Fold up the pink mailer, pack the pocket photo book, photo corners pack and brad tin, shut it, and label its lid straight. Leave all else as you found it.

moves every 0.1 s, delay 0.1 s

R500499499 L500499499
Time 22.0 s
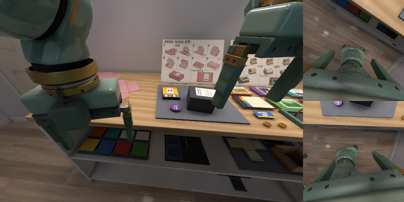C535 R545528288500600499599500517110e609504279 L474549280499600499599501517110e406490256 E490535

R500496498 L500496499
R500488497501500500500e501486492 L500488498501500500500e503486492
R501480497e502476487 L500480497e504475487
R501474496e501472486 L501474496e505472487
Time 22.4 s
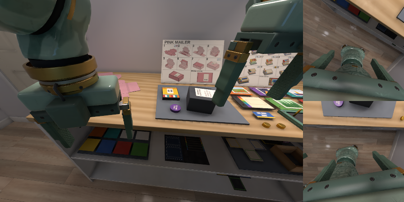C535 R544527289500600500599500517110e609502278 L473548282499600500599501517110e406489254 E490535

R500475499e499473488 L500475499e505475489
R499480502e499476491 L500480502e504479492
R499485502e500479493 L500485502e503482495
R500492501500500500500e501487496 L500492501500500500500e502488499
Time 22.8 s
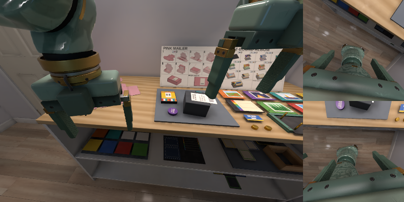C535 R543528295500600499599500517110e608501279 L473549288499600500599501517110e407488256 E490535

R500498501
R500501502
R500500501
R500498499500500500500 L500499499500500500500
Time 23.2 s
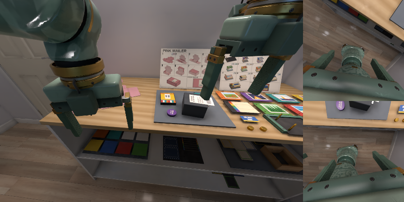C535 R543529296500600499599500517110e608502280 L472551289499600500599501517110e407489257 E490535

hold
hold
R499500499499501501500
R498500499499502502500 L500499499
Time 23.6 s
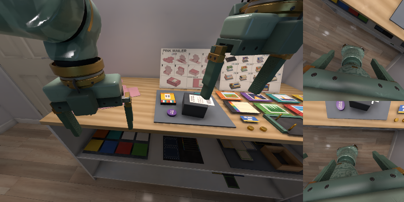C535 R543529296500600498599501516110e608502280 L472551289499600499599501517110e407489257 E490535

R497501499499504503500e501502500
R495501498498506504500
R494501498497507505500e502503500
R492502498496508506500e503503500
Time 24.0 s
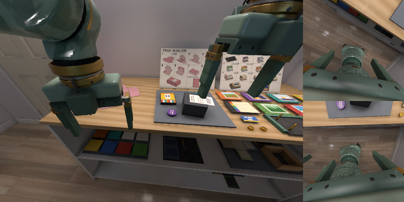C535 R541530296494600496599506508110e608503281 L472550289499600499599501517110e407489257 E490535

R490502497495510507500e502504501
R489501496493511508500e504506501
R487500497492513509500e505507501
R485499496490515510500e503507502
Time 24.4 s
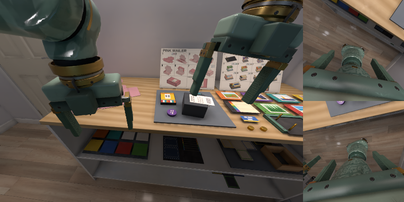C535 R536531295481597488598518490110e609505281 L472550289499600500599501517110e407489257 E490535

R483498494488517511500e505510502
R481496494486519512500e505510502
R479492494483521513500e506510501
R478489493480523513500e506509500
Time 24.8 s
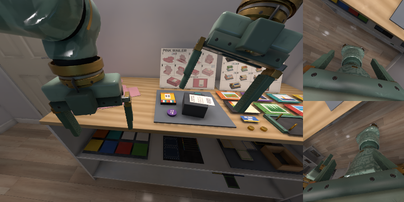C535 R528529292460589476586528458110e611509282 L472550289499600500599501517110e407489257 E490535

R478486494477524513500e506510500
R478482496474525513500e506512501
R478477498470525513500e505511501
R479472500465526513500
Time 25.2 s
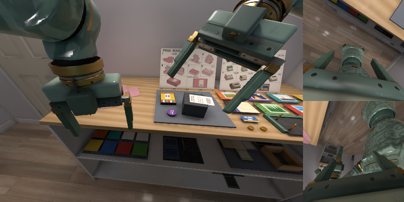C535 R518521291435568465559516421110e614513282 L472550289499600499599501517110e407489257 E490535

R481468504461527513500
R484465509457526512500
R487462515454524512500
R491460521450522512500
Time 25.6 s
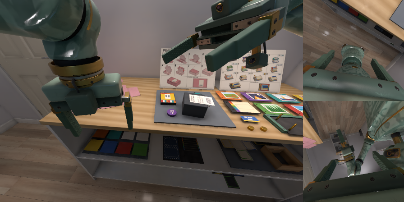C535 R510507295412531464525467409110e616518282 L472550289499600500599501517110e407489257 E490535

R496460528446521512500
R502461535443519513500
R507464541441517514500
R513469549438515515500
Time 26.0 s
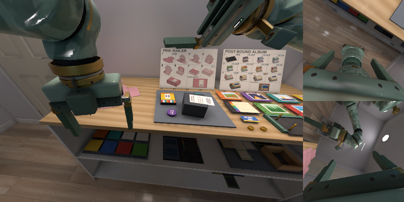C535 R511491310402491483516410459110e619523281 L472550289499600500599501517110e407489257 E490535

R519474556437513518500e507513498
R524481563437511521500e506515498
R529490571436512524500e504513499
R534500579437514526500e502511501
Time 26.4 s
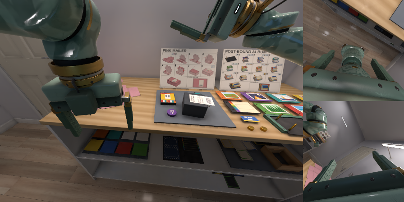C535 R521483338410464525543421543110e621528280 L472550289499600500599501517110e407489257 E490535

R535511579445516524500
R532522576452518520500
R528530569460520514500
R523536559467521507500e488506515
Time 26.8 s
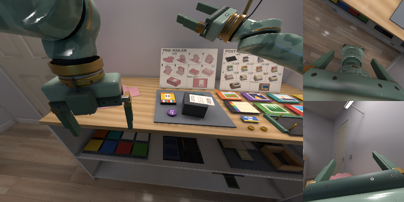C535 R534492370433475570574481565110e619529283 L472550289499600500599501517110e407489257 E490535

R517540549471519501500e485505517
R511545539473516496500e483501517
R507545530475513492500e482501517
R503547521476510489500e482501516
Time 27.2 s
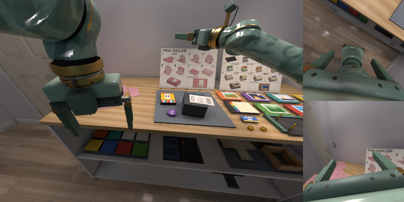C535 R540512388452510587587502548110e612531290 L472550289499600500599501517110e407489258 E490535

R499546513477506488500e482501515
R497544506478503489500e482501514
R496539499480501489500e484501512
R495536495481499489500e484500511
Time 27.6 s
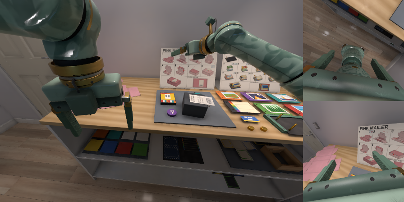C535 R539531390461545580590501543110e605532296 L472550289499600500599501517110e407489257 E490535

R494533493483498490500e485501510
R494528490484497491500e486501509
R495525488486496492500e488501508
R495520489488495493500e489501506
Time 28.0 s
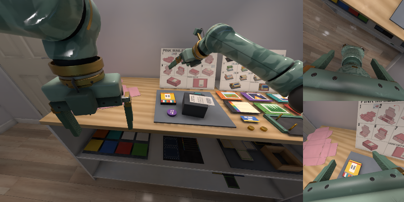C535 R537544386465568565588500548110e600532299 L472550289499600499599501517110e407489257 E490535

R496516490490495494500e491501505
R496513490491496495500e491500505
R497510493493497496500e493501504
R497506494495497497500
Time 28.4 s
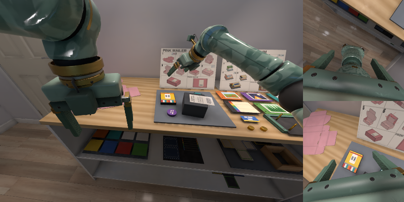C535 R535550383467578553585500553110e596533301 L472550289499600500599501517110e407489257 E490535

R498504495
hold
hold
hold
hold
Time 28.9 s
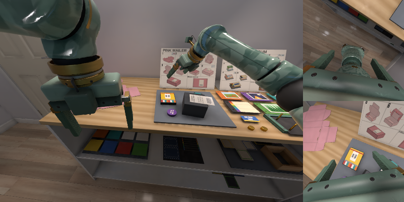C535 R534551381467580551584500554110e595533302 L472550289499600500599501517110e407489257 E490535

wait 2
R500498499
hold
R500499499
hold
E502503
E513519
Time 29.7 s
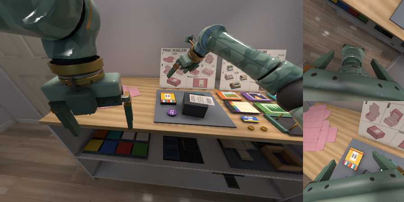C535 R535551381467580551584500554110e596532301 L472550289499600500599501517110e407489257 E491535

E528541
E538555
E534549
hold
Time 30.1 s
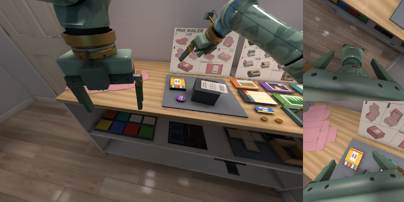C546 R555546378474580555590500543110e605528290 L481546294499600500600501504110e412485271 E498546

hold
hold
hold
hold
hold
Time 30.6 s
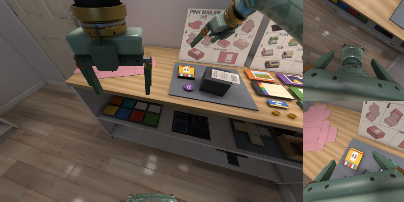C549 R560545376476580556592500540110e607527287 L483545295499600500600501500110e414484275 E500549

hold
B500501500
B502504499
B504509497
B506514495
B508519494
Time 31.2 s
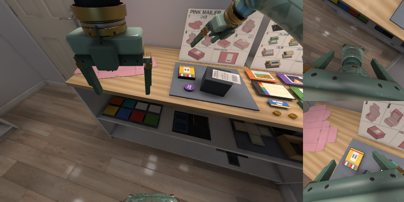C549 R560546376476580556592500540110e606527288 L483545295499600500600501500110e413484275 E500549

B509523493
B511528491
B513532490
B515536489
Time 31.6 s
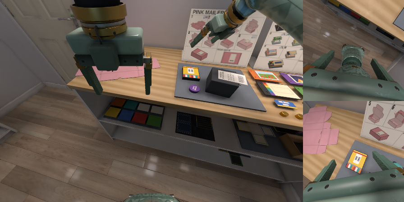C549 R560545376476580556592500540110e606527288 L483545295499600500600501500110e413484275 E500549

B517539488
B518543487
B519546486
B520548485
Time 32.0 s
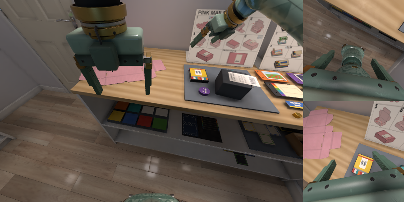C549 R560546376476580556592500540110e604527288 L483545295499600500600501500110e411484276 E500549

B521549485
B522551485
B522553484
B522553483
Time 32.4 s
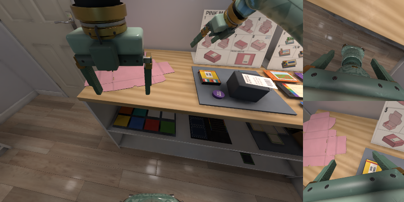C549 R560545376476580556592500540110e604527288 L483545295499600500600501500110e411484276 E500549

B523553483
B522553484
B522553484
B522552484
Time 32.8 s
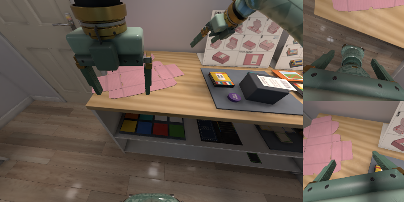C549 R560546376476580555592500540110e604527288 L483545295499600500600501500110e411484276 E500549

B521550485
B520548485
B519546486
B518543487
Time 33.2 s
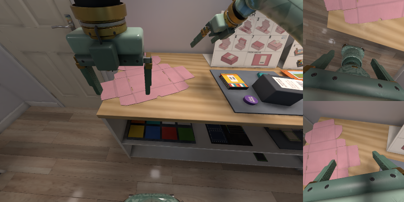C549 R560545376476580556592500540110e605527288 L483545295499600500600501500110e412484276 E500549

B517540488
B515536489
B513532490
B511527491
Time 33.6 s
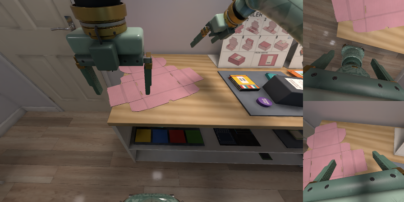C549 R560545376476580555592500540110e606527288 L483545295499600500600501500110e413484275 E500549

B510524493
B508519494
B506514496
B504510497
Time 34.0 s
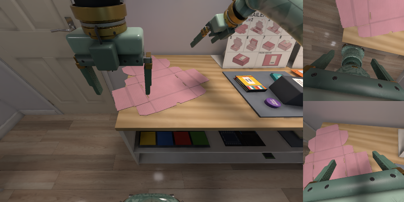C549 R560545376476580555592500540110e607527287 L483545295499600500600501500110e414484275 E500549

hold
hold
hold
hold
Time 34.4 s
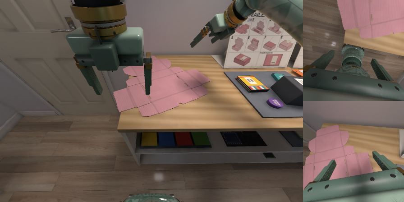C549 R560545376476580556592500540110e606527288 L483545295499600500600501500110e414484275 E500549

hold
R503515518500500500460 L491506521503495501460e494513510
R507531537500499500460 L483513542506491501460e491521515
R507543544500499500460 L479518553507489501460e491520513
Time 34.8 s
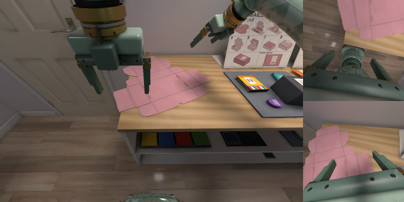C549 R560548379476580556592500540098e605528289 L482545299499600502600501503092e413486277 E500549

R506545537500499500474 L480517551507488501474
R505548522 L480515548508488502500
R502551510 L479515550508488502500
R501535504 L479516552508489502500
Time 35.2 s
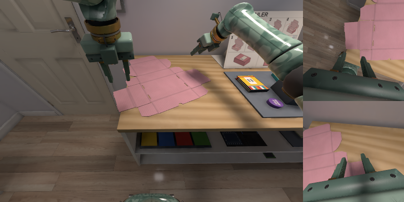C549 R563570394474580554591501542044e594540296 L472554323495599512597502522044e410495283 E500549

R501512501 L480517551508489501500
R500500499 L481521546508489501500
L482528541507490502500
L488539528505494501500
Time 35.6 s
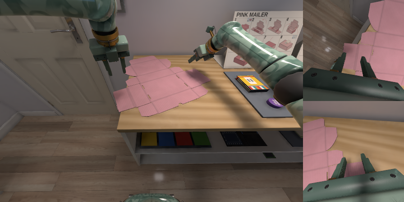C549 R563576395475580555591500541044e594542296 L464563344491597520593501538044e412503289 E500549

L495546513
L498531503502500500500
hold
hold
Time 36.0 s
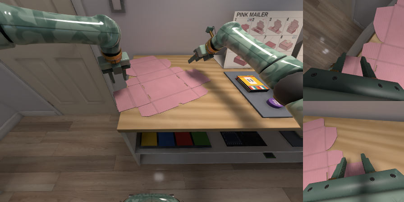C549 R563576395475580555591500541044e594541295 L461577349489597523591500541044e411510291 E500549

hold
hold
L500500499
R499504500 L497509500
R496513502 L491525503500499500500
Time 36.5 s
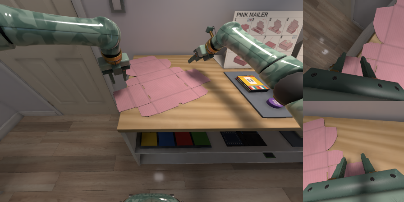C549 R563577395475580555591500541044e594542295 L461578349490597524591500541044e411511292 E500549

R494521505 L490531504
R494523506 L495524502
R496520503501500499500 L499513500
R498516501
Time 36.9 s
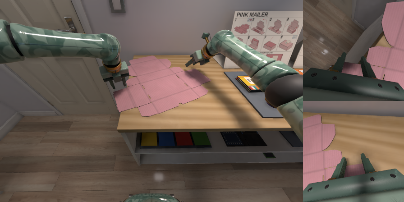C549 R560586397475580554591500542044e590546296 L458589350489597523591500542044e410517293 E500549

R499513500 L500500499
hold
hold
hold
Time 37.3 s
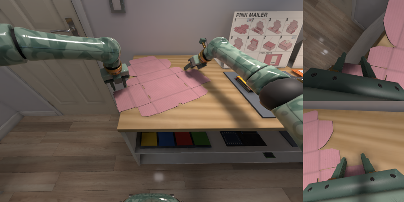C549 R560589397475579555591500541044e590548297 L458590350489597523591500542044e410517293 E500549

R499501497 L503500499
R498500492499501499500 L504500498500501500500
R497500479495503498500e516495493 L501499495500504500500
R498501466491506497500e522491491 L498499491500507500500
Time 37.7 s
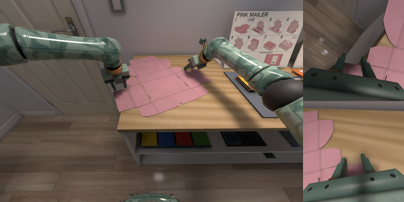C549 R559589393477581554592500539043e594547295 L459590350490597524592500539044e409517293 E500549

R499502462489508496500 L493499490500508500500
R500503464488508496500 L490500493500508500500
R499504464487507496500 L489500494500508500500
R498504463487507497500 L490500493500508500500
